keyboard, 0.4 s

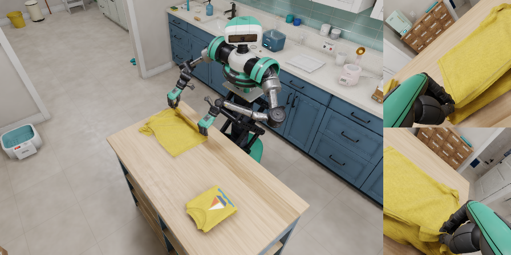R -164 1111 1363, -4 100 -2, -81 -5 -59, 0, tips 15 39 125, 21 52 126, 5 53 126, -13 47 122, -28 49 110. L 20 1141 1140, -4 100 -2, 81 4 59, 0, tips 17 -44 124, 21 -53 126, 3 -47 125, -12 -47 122, -28 -49 109. Base. Camera 1200, -3 69 72, 100 5 0

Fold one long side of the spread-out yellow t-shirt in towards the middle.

R> a28 f21 s21 L> a13 f11 s9
